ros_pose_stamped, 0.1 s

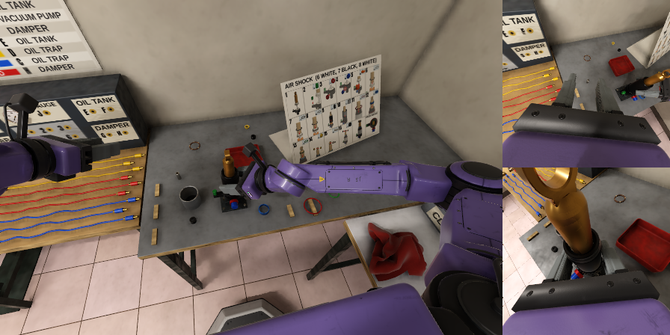R 482 -35 119, 50 63 -59, 78 -62 0, 53. L 518 229 289, 69 -39 -61, -50 -87 0, 39. Base. Camera 123 -16 651, 59 -13 -80, -22 -98 0
right_pose: {position: {x: 0.4817, y: -0.0350, z: 0.1186}, orientation: {x: -0.804, y: -0.388, z: -0.407, w: 0.194}}
right_gripper: {position: 0.0533}
left_pose: {position: {x: 0.5177, y: 0.2288, z: 0.2891}, orientation: {x: 0.867, y: -0.232, z: 0.426, w: 0.114}}
left_gripper: {position: 0.0388}
base: {forward: 0.0000, left: 0.0000, turn_left: 0.000}

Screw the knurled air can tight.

right_pose: {position: {x: 0.4819, y: -0.0351, z: 0.1200}, orientation: {x: -0.861, y: -0.222, z: -0.443, w: 0.114}}
right_gripper: {position: 0.0440}
left_pose: {position: {x: 0.5173, y: 0.2287, z: 0.2896}, orientation: {x: 0.867, y: -0.232, z: 0.426, w: 0.114}}
